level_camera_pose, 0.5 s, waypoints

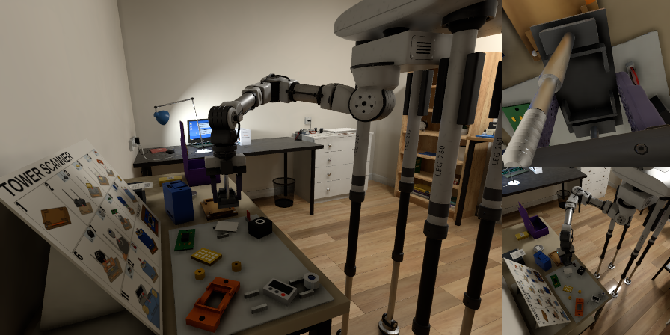R -79 261 700, 0 100 -2, 98 1 18, 57. Base. Camera 1160, -1 24 97, 100 3 0
R480565425500600498598501518057 B500500500

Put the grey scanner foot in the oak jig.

R470571445499600498594501533048
